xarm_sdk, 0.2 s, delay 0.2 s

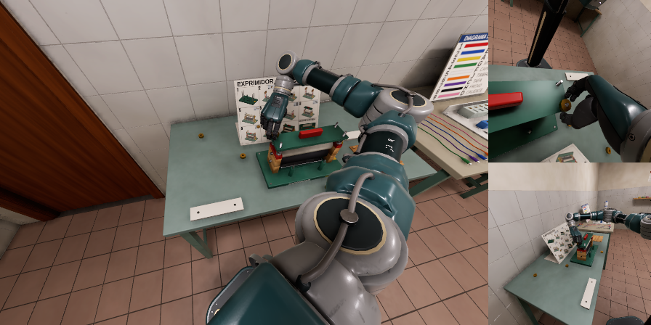R 373 -463 192, 0 0 -100, -35 94 0, 32, tips 15 24 124, 24 70 125, 6 71 125, -10 40 66, -22 39 60. Base. Head -43 52. Camera 108 -58 609, 45 -42 -79, -68 -73 0
arm.set_servo_cartesian([373.4, -462.9, 192.4, -179.9, -0.2, -159.7])
arm.set_gripper_position(281)
arm.move_thumb(15.4, 23.7, 124.5)
arm.move_index(24.0, 70.1, 125.3)
arm.move_middle(6.4, 70.6, 125.5)
arm.move_ring(-10.1, 40.5, 65.8)
arm.move_little(-21.6, 39.1, 59.7)
base.move(0.0, 0.0, 0.0)
head.move(-43.0, 51.5)

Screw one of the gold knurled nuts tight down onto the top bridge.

arm.set_servo_cartesian([368.9, -465.7, 192.6, -179.8, -0.2, -159.7])
arm.set_gripper_position(277)
arm.move_index(24.0, 70.3, 125.3)
arm.move_little(-20.7, 38.9, 59.3)
base.move(-0.1, 0.0, 0.0)
